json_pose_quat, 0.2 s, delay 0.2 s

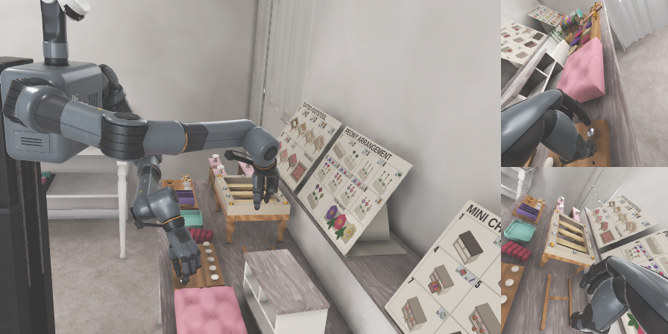R 649 -20 253, 0 0 -100, 23 97 0, 42, tips 17 17 124, 26 76 124, 6 76 125, -13 40 66. L 451 -120 39, 7 7 -100, -72 69 0, 13, tips 16 -26 124, 25 -67 125, 6 -44 74, -13 -40 67. Base. Camera 677 -1238 759, -5 95 -32, 99 8 8
{"right": {"position": [0.649, -0.020, 0.253], "rotation": [0.002, -0.115, -0.993, 0.001], "gripper": 0.042, "thumb": [0.017, 0.017, 0.124], "index": [0.026, 0.076, 0.124], "middle": [0.006, 0.076, 0.125], "ring": [-0.013, 0.040, 0.066]}, "left": {"position": [0.451, -0.120, 0.039], "rotation": [0.044, -0.393, 0.918, 0.019], "gripper": 0.013, "thumb": [0.016, -0.026, 0.124], "index": [0.025, -0.067, 0.125], "middle": [0.006, -0.044, 0.074], "ring": [-0.013, -0.040, 0.067]}, "base": [0.000, 0.000, 0.000]}

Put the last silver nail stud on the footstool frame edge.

{"right": {"middle": [0.006, 0.075, 0.125], "ring": [-0.013, 0.041, 0.066]}, "left": {"position": [0.452, -0.120, 0.032], "rotation": [0.044, -0.393, 0.918, 0.018], "index": [0.026, -0.066, 0.125], "middle": [0.006, -0.044, 0.075]}}
